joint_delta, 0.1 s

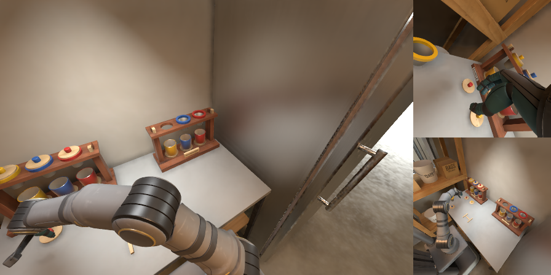R joints -46 31 4 84 -24 27 28, 454 421 169, 7 1 -100, 79 61 6, 29, tips 13 18 104, 20 60 105, 5 60 105. Torso joints 586. Base. Camera 12 113 710, 66 -43 -62, -54 -84 0

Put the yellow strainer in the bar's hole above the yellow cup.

R434556494459472460534499t500500500i500500500m500500500 B500500500
